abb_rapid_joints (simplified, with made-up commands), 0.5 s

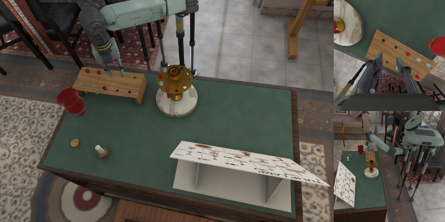R joints -66 113 73 100 64 102 102, 676 87 199, -1 0 -100, 62 -79 -1, 36. Torso joints 610. Base. Camera 1116 559 920, -41 -25 -88, -37 92 -9
MoveAbsJ [-66.3,113.0,73.0,100.0,63.8,101.8,101.9], v10, fine, tool0;
g_MoveTo 35.7;
Set_torso [609.8];
Set_base [0.0,0.0,0.0];

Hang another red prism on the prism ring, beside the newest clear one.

MoveAbsJ [-55.9,110.7,79.2,99.9,67.7,96.3,96.0], v200, fine, tool0;
